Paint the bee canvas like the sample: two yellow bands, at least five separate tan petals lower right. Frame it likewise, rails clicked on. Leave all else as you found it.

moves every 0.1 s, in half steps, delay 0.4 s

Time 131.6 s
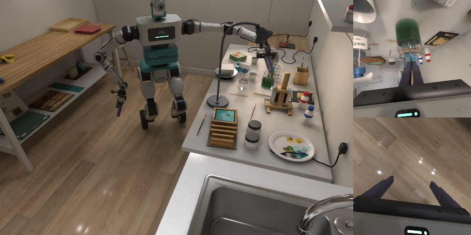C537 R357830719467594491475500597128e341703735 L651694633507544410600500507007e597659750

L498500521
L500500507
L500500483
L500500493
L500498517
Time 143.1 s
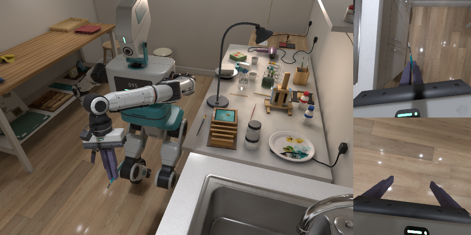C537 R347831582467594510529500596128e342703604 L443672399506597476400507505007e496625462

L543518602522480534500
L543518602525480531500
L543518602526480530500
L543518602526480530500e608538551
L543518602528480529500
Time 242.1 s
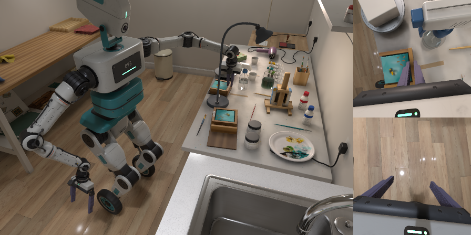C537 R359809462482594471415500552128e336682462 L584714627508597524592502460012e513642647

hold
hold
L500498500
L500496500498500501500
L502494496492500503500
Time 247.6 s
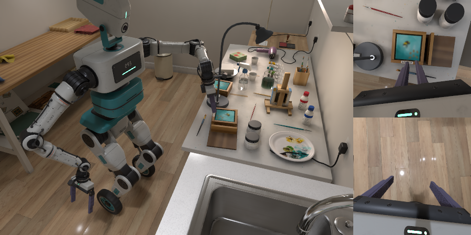C537 R359809462482594471415500552128e336682462 L548704536522598499499499400021e525643614

L516500481498512497500
L507500493499504498500
L502500499
hold
hold
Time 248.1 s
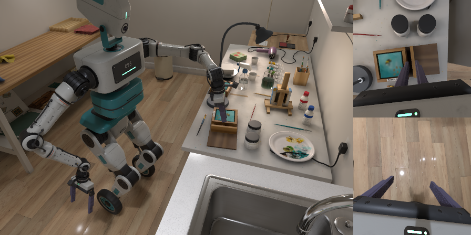C537 R359809462482594471415500552128e336682462 L558704518523597496479501402021e525642594

hold
hold
L503512500
L507524500
L509536499
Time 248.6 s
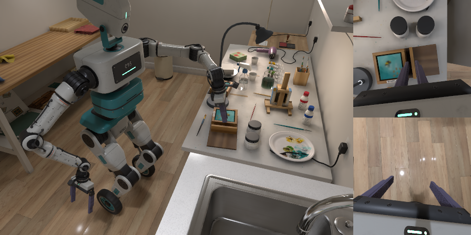C537 R359809462482594471415500552128e336682462 L558704518524597495479500402021e525642594

L510540497
L506534498
L502526499
L500516500
L500510500
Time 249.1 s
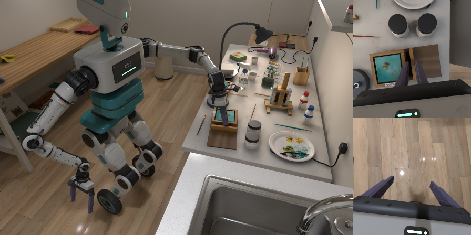C537 R359809462482594471415500552128e336682462 L560711518524597495479500402021e524645593

hold
hold
L500500500500500500479
hold
hold
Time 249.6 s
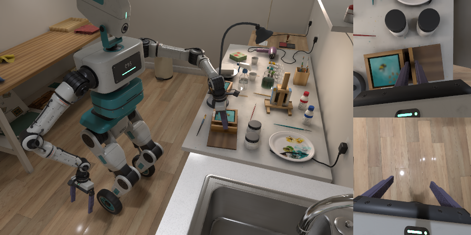C537 R359809462482594471415500552128e336682462 L560715517524597495479500402021e524647593

hold
hold
hold
hold
hold
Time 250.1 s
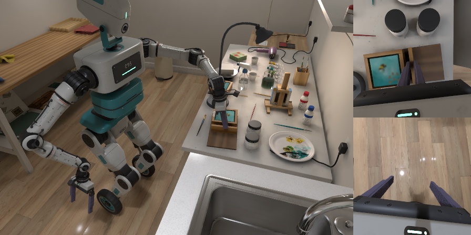C537 R359809462482594471415500552128e336682462 L560715517524597495479500402012e524647593

L500492500
L500480500
L501456502
L499438506
L487436519500494500500
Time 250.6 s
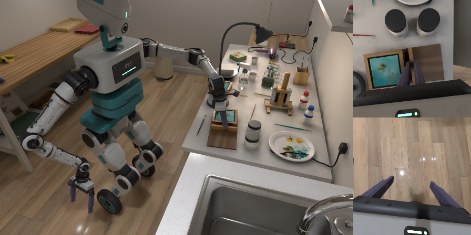C537 R359809462482594471415500552128e336682462 L560715517524597495479500402012e524647593

L472446540500488500500
L458464565498484501500
L448478582500480503500
L443486589500476503500
L442486591500476503500
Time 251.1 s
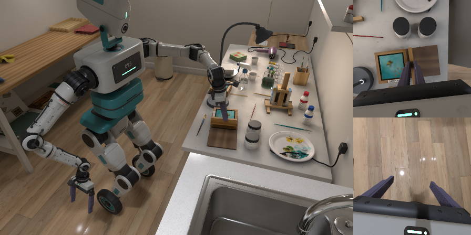C537 R359809462482594471415500552128e336682462 L558702520524597496482500402012e525642595

L439486590500476503500
L439486590501476502500
L442488591501476502500e480488576
L442486591501476502500
L446486590500476503500
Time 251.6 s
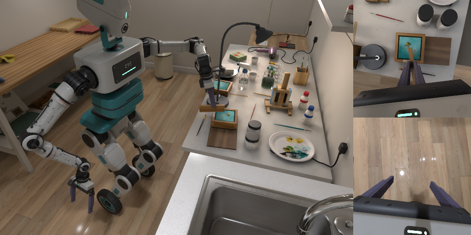C537 R359809462482594471415500552128e336682462 L544696543525597498502498400012e525641616

L456490590500476503500
L481500594500474503500
L510508596500474500500
L530514597498474501500
L540516597497476500500
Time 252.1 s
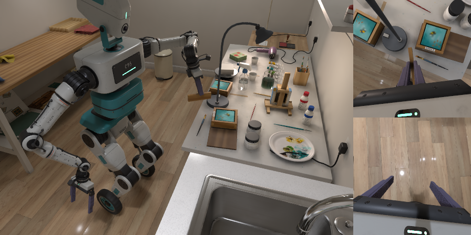C537 R359809462482594471415500552128e336682462 L529692568524597503524497403012e518638638

L542516597499476498500
L542516597499476498500
L542516597499476498500
L544516599499474498500
L544516599500468500500
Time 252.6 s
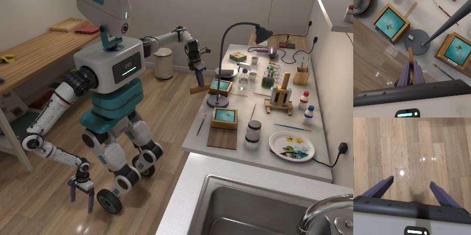C537 R359809462482594471415500552128e336682462 L535695597523597507548495413012e499638664

L544514596504460502500
L545514593508448504500
L543514587509442506500
L534514564506454505500
L524512537504470502500
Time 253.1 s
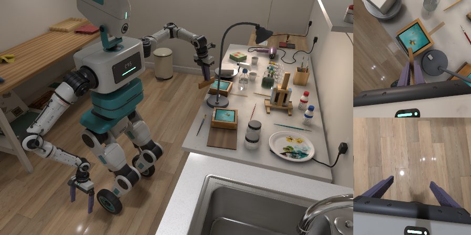C537 R359809462482594471415500552128e336682462 L546699621520597511568494427012e486636672

L512508516503486500500
L502502503502496499500
hold
hold
L502500499
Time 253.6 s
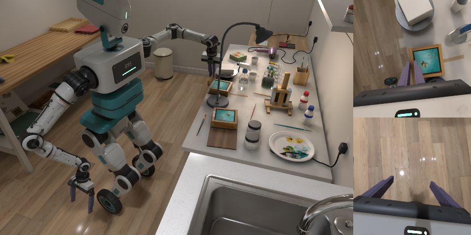C537 R359809462482594471415500552128e336682462 L555703639509597522592501460012e490637670

hold
hold
hold
hold
L498502501
